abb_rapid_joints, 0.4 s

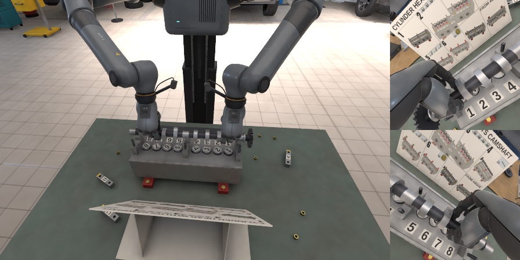R joints 82 52 -99 85 -98 53 -125, 559 -106 206, -35 0 -94, 94 0 -35, 6, tips 17 31 123, 25 63 125, 6 45 64, -13 42 57. L joints 92 53 -115 86 -88 43 -128, 555 143 201, -36 1 -93, -93 0 36, 7, tips 17 -30 123, 25 -62 125, 6 -45 63, -14 -42 56. Torso joints 831. Base. Camera 1051 86 704, -72 -8 -69, -9 100 -2
T_ROB_R: MoveAbsJ [82.5,51.8,-98.6,84.7,-98.5,52.8,-124.7], vmax, fine, tool0;
T_ROB_R: g_MoveTo 6.2;
T_ROB_R: Set_thumb [16.6,31.4,122.9];
T_ROB_R: Set_index [25.0,63.2,124.8];
T_ROB_R: Set_middle [5.6,45.0,63.7];
T_ROB_R: Set_ring [-13.5,41.9,56.8];
T_ROB_L: MoveAbsJ [92.1,53.4,-115.1,85.8,-88.4,43.4,-128.0], vmax, fine, tool0;
T_ROB_L: g_MoveTo 6.8;
T_ROB_L: Set_thumb [17.0,-30.3,122.8];
T_ROB_L: Set_index [24.9,-62.1,125.2];
T_ROB_L: Set_middle [5.6,-45.1,63.5];
T_ROB_L: Set_ring [-13.5,-42.5,56.4];
Set_torso [831.4];
Set_base [0.0,0.0,0.0];

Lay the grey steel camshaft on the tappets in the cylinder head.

T_ROB_R: MoveAbsJ [81.2,50.6,-99.1,83.1,-99.6,50.9,-124.5], vmax, fine, tool0;
T_ROB_R: g_MoveTo 0.0;
T_ROB_R: Set_thumb [19.9,57.3,112.6];
T_ROB_R: Set_index [22.9,35.3,111.4];
T_ROB_R: Set_ring [-13.2,41.2,57.5];
T_ROB_L: MoveAbsJ [91.2,51.8,-116.2,84.0,-88.7,41.1,-127.9], vmax, fine, tool0;
T_ROB_L: g_MoveTo 0.0;
T_ROB_L: Set_thumb [20.2,-56.4,112.4];
T_ROB_L: Set_index [21.8,-32.0,110.2];
T_ROB_L: Set_ring [-13.4,-42.5,56.4];
Set_base [0.1,0.0,0.0];
